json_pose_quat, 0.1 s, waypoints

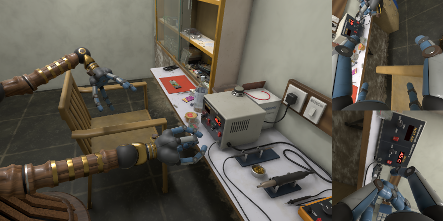R 793 -114 77, 100 6 -8, 9 -50 86, 0, tips 0 34 115, 24 0 179, 0 -7 139, -25 0 179. L 530 286 91, 49 -61 -62, -80 -60 -4, 195, tips 0 110 179, 110 0 179, 0 -110 179, -110 0 179. Camera 496 -652 609, 24 80 -55, 96 -29 0
{"right": {"position": [0.793, -0.114, 0.077], "rotation": [0.322, 0.625, 0.383, 0.599], "gripper": 0.000, "thumb": [0.000, 0.034, 0.115], "index": [0.024, 0.000, 0.179], "middle": [0.000, -0.007, 0.139], "ring": [-0.025, 0.000, 0.179]}, "left": {"position": [0.530, 0.286, 0.091], "rotation": [0.178, 0.799, -0.412, 0.400], "gripper": 0.195, "thumb": [0.000, 0.110, 0.179], "index": [0.110, 0.000, 0.179], "middle": [0.000, -0.110, 0.179], "ring": [-0.110, 0.000, 0.179]}}

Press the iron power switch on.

{"right": {"position": [0.792, -0.113, 0.077], "rotation": [0.321, 0.627, 0.382, 0.599], "thumb": [0.000, 0.018, 0.149], "index": [0.023, 0.000, 0.179], "middle": [0.000, 0.001, 0.160], "ring": [-0.024, 0.000, 0.179]}, "left": {"position": [0.529, 0.286, 0.092]}}
